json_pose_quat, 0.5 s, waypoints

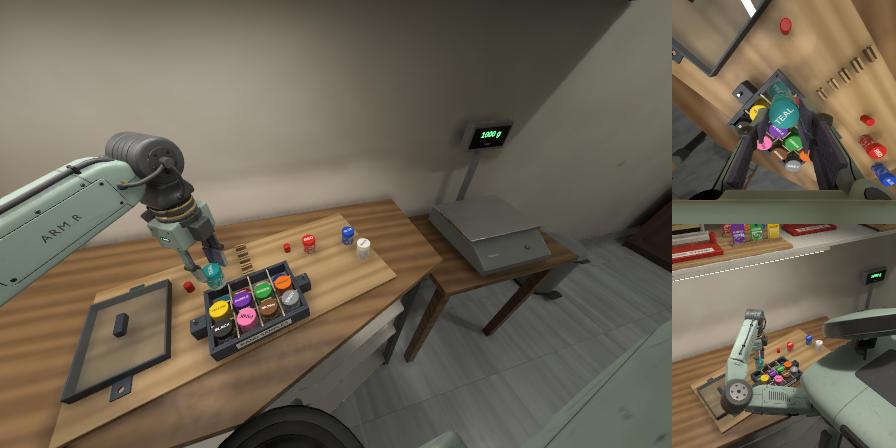R 638 71 972, 0 0 -100, 74 -67 0, 37. Base. Camera 232 -37 1355, 69 -34 -64, -44 -90 0
{"arm": {"position": [0.638, 0.071, 0.972], "rotation": [0.002, 0.915, 0.404, 0.001], "gripper": 0.037}, "base": [0.000, 0.000, 0.000]}

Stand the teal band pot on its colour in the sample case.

{"arm": {"position": [0.632, 0.081, 0.965], "rotation": [0.001, 0.915, 0.404, -0.001], "gripper": 0.034}}
